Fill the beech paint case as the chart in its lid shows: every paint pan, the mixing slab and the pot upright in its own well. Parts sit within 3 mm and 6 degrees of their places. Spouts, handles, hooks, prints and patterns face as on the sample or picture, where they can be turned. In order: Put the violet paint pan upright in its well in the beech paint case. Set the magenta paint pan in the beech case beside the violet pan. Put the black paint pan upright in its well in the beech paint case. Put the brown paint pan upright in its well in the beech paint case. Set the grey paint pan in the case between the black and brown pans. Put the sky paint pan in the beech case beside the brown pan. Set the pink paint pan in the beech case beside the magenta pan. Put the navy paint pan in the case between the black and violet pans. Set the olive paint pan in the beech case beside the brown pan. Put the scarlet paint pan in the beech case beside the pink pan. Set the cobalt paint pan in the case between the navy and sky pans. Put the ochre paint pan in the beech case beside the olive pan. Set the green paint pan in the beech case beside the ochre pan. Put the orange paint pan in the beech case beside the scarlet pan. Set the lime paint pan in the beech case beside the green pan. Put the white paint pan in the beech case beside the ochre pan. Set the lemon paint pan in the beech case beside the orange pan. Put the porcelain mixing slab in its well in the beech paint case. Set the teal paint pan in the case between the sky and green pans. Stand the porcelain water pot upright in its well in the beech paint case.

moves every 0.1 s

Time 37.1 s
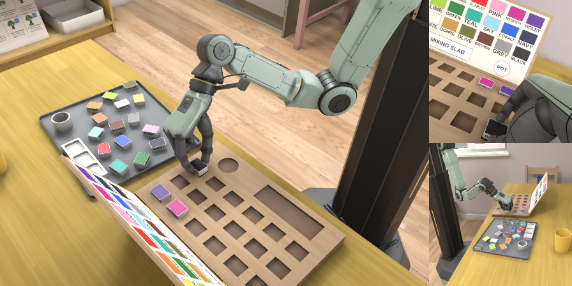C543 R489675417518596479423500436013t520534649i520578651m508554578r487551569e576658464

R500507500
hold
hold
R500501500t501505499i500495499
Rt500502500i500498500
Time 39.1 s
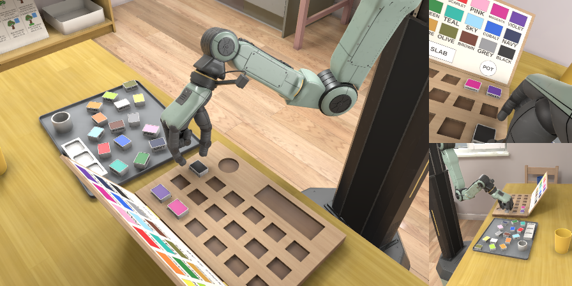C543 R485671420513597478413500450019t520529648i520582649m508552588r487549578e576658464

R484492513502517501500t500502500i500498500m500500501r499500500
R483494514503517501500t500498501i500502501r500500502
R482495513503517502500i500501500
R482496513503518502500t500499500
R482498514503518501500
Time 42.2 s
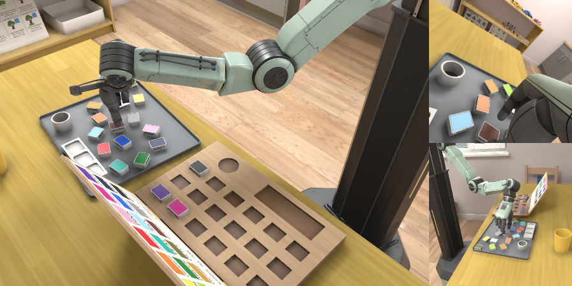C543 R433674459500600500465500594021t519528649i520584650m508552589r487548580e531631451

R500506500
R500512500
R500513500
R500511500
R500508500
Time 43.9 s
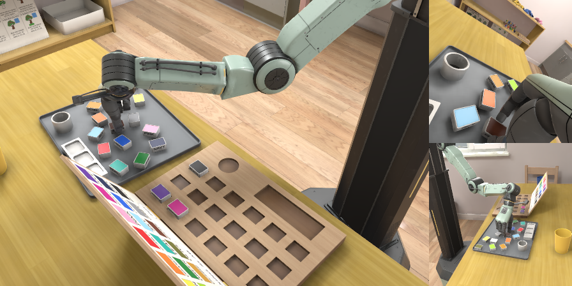C543 R433680459500600500464500593012t520533649i521578650m508552587r487549577e531632452

R500496499m500500496r500500496
R501491499500499500500t501506499m500500496r500500497
R504485497500495500500m500500496r500500497
R508483494500490500500m500500496r500500497
R515482488500486500500
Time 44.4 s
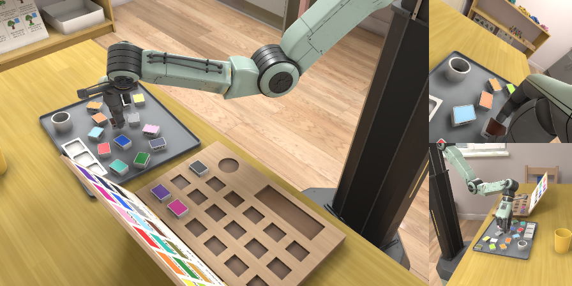C543 R435673457500600500455500589012t520533649i521578650m509552581r487549572e534634452

R520484483500484500500m500501497r500501497
R523488480500483500500
R525492479500482500500
R526495479500482500500m500501499r500502499
R526497478500482499500
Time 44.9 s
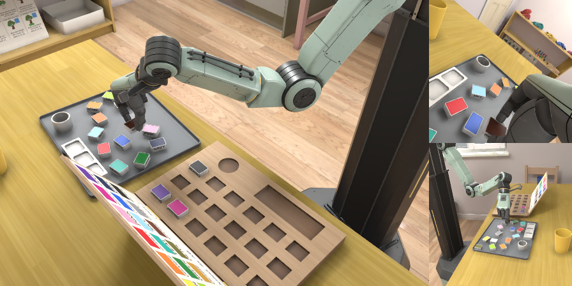C543 R447668447499600500430499572013t520533649i521578650m509553578r487550570e548645452

R526499478500483499500
R526500478500483499500
R526501478500482500500
R526501478500482500500
R526500478499482499500
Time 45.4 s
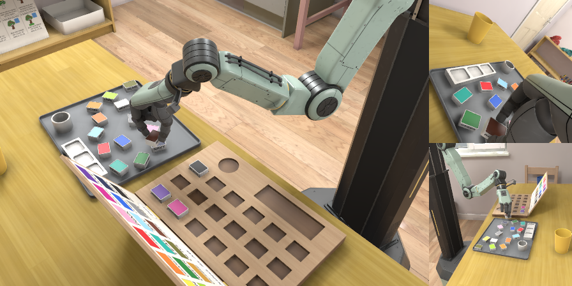C543 R464668434499600501409499541013t520533649i521578650m509553578r487551569e562652453

R526500479499482499500
R526500478500483499500
R525500478500483500500
R525500478499482500500
R526501479499482499500
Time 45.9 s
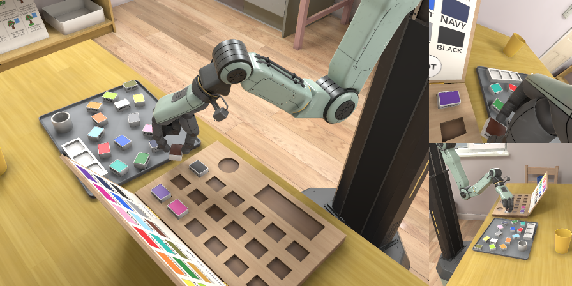C543 R478668422499600500400499508013t520533649i521578650m509553578r487551569e573657455

R526500478499482499500
R526500478500483499500
R526500479500483500500
R526500478499482500500
R526501478499482499500
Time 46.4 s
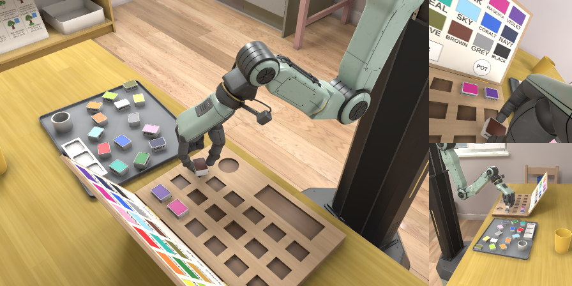C543 R492668410499600500403499474013t520533649i521578650m509553578r487551569e582659457

R525502478500482499500
R525503479500483499500
R525503478499483499500
R524504479499483499500
R522505482499484500500
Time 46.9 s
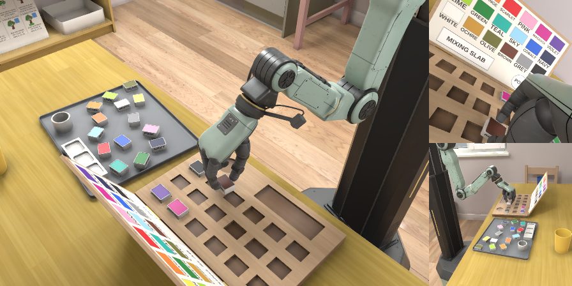C543 R506670398500600500417500444013t520533649i521578650m509553578r487551569e587660459

R517506487499488500500
R511508491500492499500
R505507495500496499500
R501504498
hold
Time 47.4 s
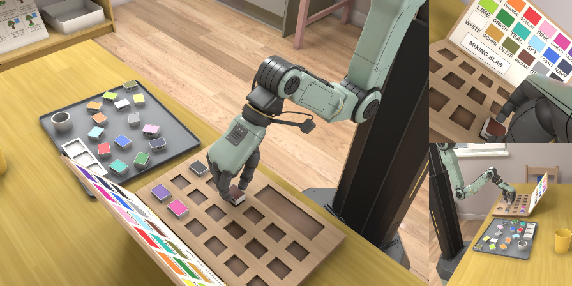C543 R510673394500600500423500436013t520533649i521578650m509553578r487551569e590661460

hold
R500500501
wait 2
R499502500500499501500
R499504500501498501500
R499505500
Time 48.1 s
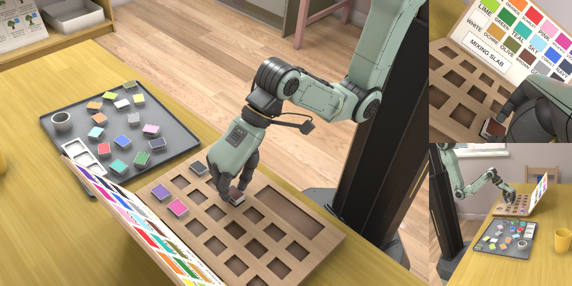C543 R510674395499600501424500435013t520533649i521578650m509553578r487551569e591661460

R500504500500499500500
R500506500
R500506500
R500504500
hold
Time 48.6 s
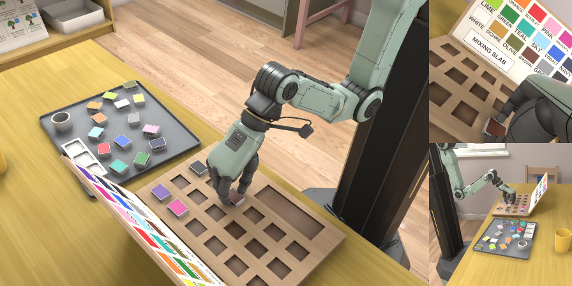C543 R510677395499600501425500434013t520533649i521578650m509553578r487551569e591661461

R500501500
hold
Rt500505499i500496499
Rt500502500i500499500
Rt500499500i500501500
hold
Rt500499500i500501500
Rt500499500i500501500
Rt500497500i499504500
Rt500495500i499507500m500500502r500499503
Rt500495500i499507500m500498505r500498506
